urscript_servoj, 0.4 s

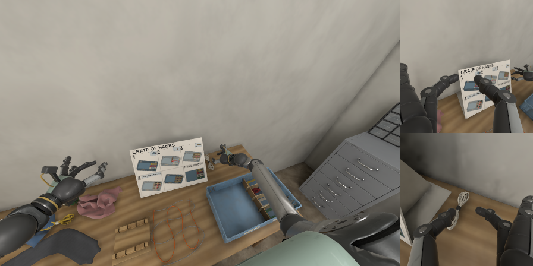R joints 8 23 5 81 -39 -27 103, 666 -337 100, 75 24 -62, 40 -91 14, 37, tips 0 -29 145, 23 101 130, 0 25 146, -23 101 130. L joints -11 38 16 132 -41 -18 146, 555 236 399, 85 -48 -21, -49 -87 0, 28, tips 0 24 145, 23 -103 129, 0 -22 147, -23 -102 129. Torso joints 879. Base. Camera 133 -29 816, 73 -25 -64, -33 -94 0
servoj([0.1407, 0.4069, 0.0888, 1.4070, -0.6763, -0.4708, 1.7959]) # right
rq_move(181) # right
set_thumb([0.000, -0.029, 0.145]) # right
set_index([0.023, 0.101, 0.130]) # right
set_middle([0.000, 0.025, 0.146]) # right
set_ring([-0.023, 0.101, 0.130]) # right
servoj([-0.1843, 0.6581, 0.2743, 2.3106, -0.7197, -0.3104, 2.5511]) # left
rq_move(199) # left
set_thumb([0.000, 0.024, 0.145]) # left
set_index([0.023, -0.103, 0.129]) # left
set_middle([0.000, -0.022, 0.147]) # left
set_ring([-0.023, -0.102, 0.129]) # left
set_torso([0.879])
set_base([0.000, 0.000, 0.0000])

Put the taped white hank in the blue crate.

servoj([0.2107, 0.3134, -0.0025, 1.1956, -0.4741, -0.3936, 1.6463]) # right
rq_move(182) # right
set_thumb([0.000, -0.027, 0.145]) # right
set_index([0.023, 0.103, 0.129]) # right
set_middle([0.000, 0.026, 0.147]) # right
set_ring([-0.023, 0.103, 0.129]) # right
servoj([-0.1862, 0.6580, 0.2757, 2.3119, -0.7194, -0.3093, 2.5508]) # left
